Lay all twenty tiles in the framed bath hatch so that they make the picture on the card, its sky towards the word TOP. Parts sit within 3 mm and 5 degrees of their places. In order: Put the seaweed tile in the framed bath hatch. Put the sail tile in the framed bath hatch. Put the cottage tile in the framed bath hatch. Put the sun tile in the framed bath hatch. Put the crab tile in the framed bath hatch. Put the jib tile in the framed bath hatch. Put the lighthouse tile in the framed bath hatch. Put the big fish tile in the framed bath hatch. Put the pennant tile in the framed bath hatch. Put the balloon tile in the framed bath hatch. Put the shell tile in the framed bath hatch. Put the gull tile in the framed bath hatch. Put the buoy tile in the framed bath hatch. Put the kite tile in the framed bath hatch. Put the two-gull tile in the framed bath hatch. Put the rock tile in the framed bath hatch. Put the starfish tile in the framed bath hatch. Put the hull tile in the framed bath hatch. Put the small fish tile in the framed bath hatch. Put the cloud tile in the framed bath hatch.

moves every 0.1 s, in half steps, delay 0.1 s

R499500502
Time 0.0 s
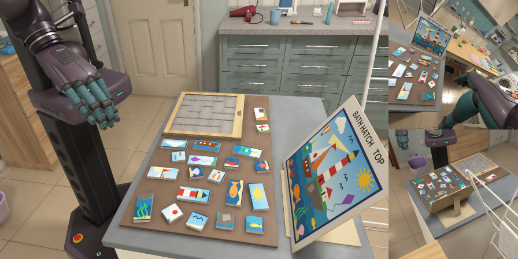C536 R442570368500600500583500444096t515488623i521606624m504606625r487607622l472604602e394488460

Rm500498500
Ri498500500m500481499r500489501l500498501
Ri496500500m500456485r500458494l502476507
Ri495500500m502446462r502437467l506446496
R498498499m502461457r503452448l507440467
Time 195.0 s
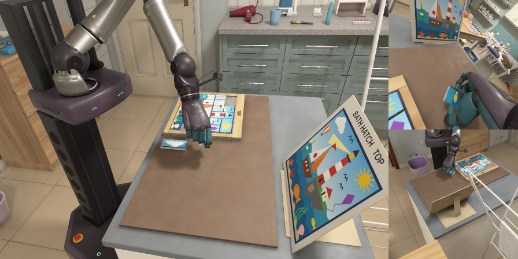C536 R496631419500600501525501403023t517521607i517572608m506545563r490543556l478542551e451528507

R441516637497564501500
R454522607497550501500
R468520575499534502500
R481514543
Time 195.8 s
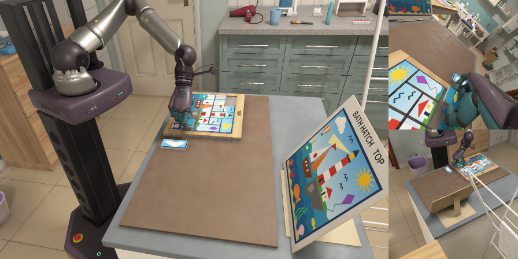C536 R485635446500600500481500402023t517521607i517572608m506545563r490543556l478542551e433549535

hold
hold
R500508500
R499516502
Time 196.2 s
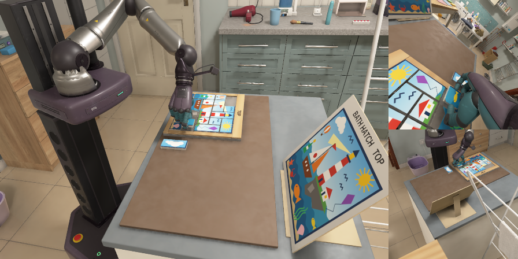C536 R485635446500600500481500402023t517521607i517572608m506545563r490543556l478542551e434549535

R499520502
R499518502
hold
hold
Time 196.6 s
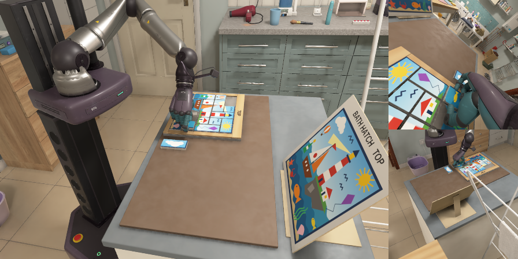C536 R485638447500600500481500402023t517521607i517572608m506545563r490543556l478542551e435550535

hold
Rt501507498i501492497
R498498499t500502499i500497499
Rt500499500i500501500
R498494499t500496500i500503500
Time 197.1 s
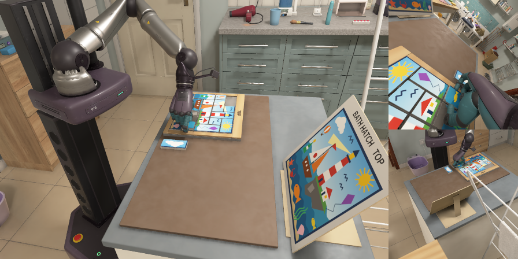C536 R485638447500600500481500402024t517520607i517573608m506545563r490543556l478542551e435550535

R498486499t499495501i500505500
R497476498500498500500t497489508i498509505m500499505r500500503l500498504
R492466494500486500500t498494505i498508506m500498507r500499504l500499503e478478504
R484460492500468500500t499497503m500499507r500498507l501498505e467456499
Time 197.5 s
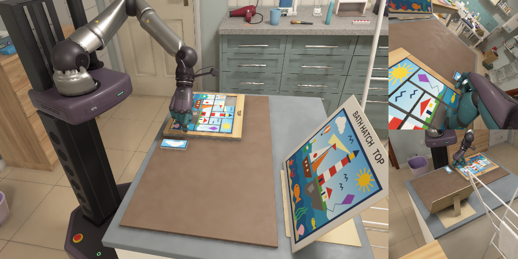C536 R485635446500600500483500402037t515511613i516582613m506544568r490542559l478540554e433548535

R472460484500442500500t500500501m500500506r500499504l501500503
R462466477499416502500r500500503l500500503
R453478473492396512500r500500502l500500502
R449488472485382522500m500500501r500500502
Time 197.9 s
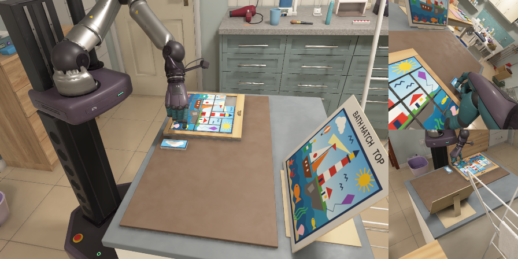C536 R480630443498600500521500402038t515511614i515583614m506543573r490541564l478540557e427531530

R446498473480376533500r500500502l500500501
R448502474481374538500l500500501
R452512475484382542500r500499501
R459518479487394544500
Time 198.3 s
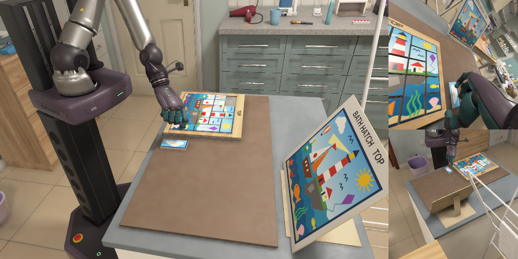C536 R471630438483597484577503437038t515511614i515583614m506543574r490541566l478540559e427508506

R468524486487416544500
R478524490486440541500l501499501
R487518494487466530500
hold
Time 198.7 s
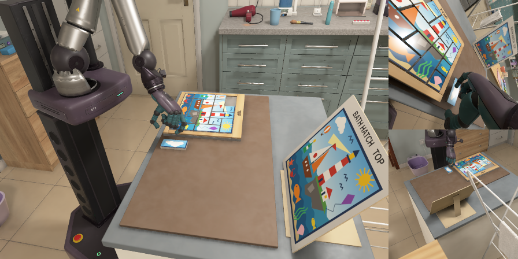C536 R467633436472591469593518468038t515511614i515583614m506543574r490540566l479539559e430504495

hold
R497500498
hold
hold
R494496498514498490500
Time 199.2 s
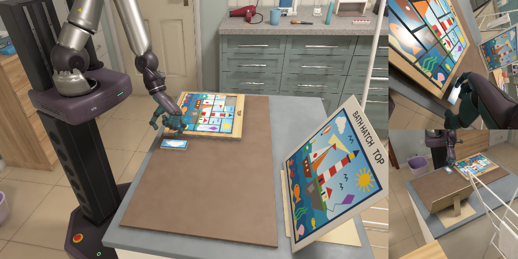C536 R466634435469589466593522471038t515511614i515583614m506543574r490540566l479539560e432506497

R492492497526496479500e484450385
R490486493535494470500e474440347
R491484496538494465500e467450345
R494490501525496478500e477470402
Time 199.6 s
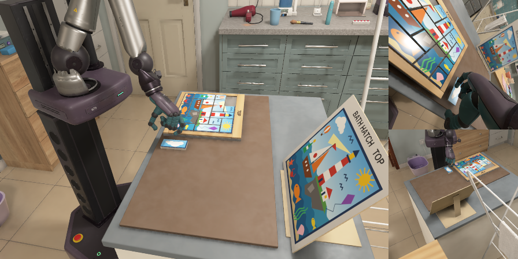C536 R466634435478595477596516476038t515511614i515583614m506543574r490540566l479539560e429498477

R497502508500498500500e501500496
R499510509478500519500e518526587
R500512510464504531500e525550652
R502506508466504528500e515556655
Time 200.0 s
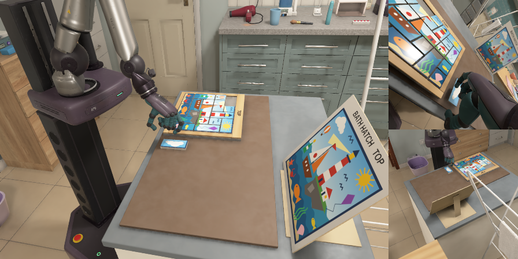C536 R465634436479595477596516477038t515511614i515583614m506543574r490540566l479539560e431500482

hold
hold
hold
R498498499497500501500
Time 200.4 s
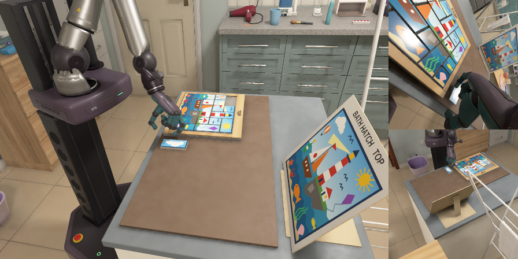C536 R465634436469589466594522473038t515511614i515583614m506543574r490540566l479539560e431505495

hold
hold
hold
hold
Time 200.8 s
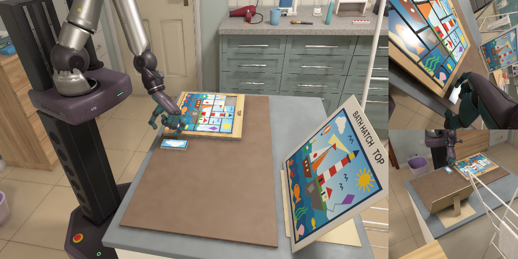C536 R465634436469589465594522473038t515511614i515583614m506543574r490540566l479539560e431505497

R496496495511500491500
R495494494522498481500
R494490491532496474500e478444347
R495486489535496470500e470450342
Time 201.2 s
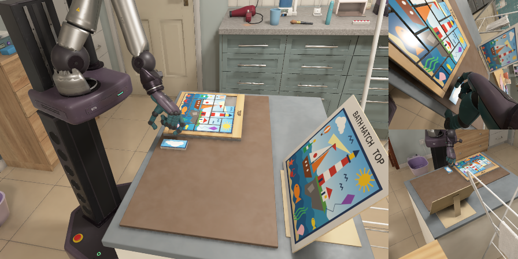C536 R465634436474592471595519474038t515511614i515583614m506543574r490540566l479539560e430500483

R497486493531496473500e469466370
R501496496511498491500e490488450
R503508499489502509500e518514541
R505512503472504524500e531536618
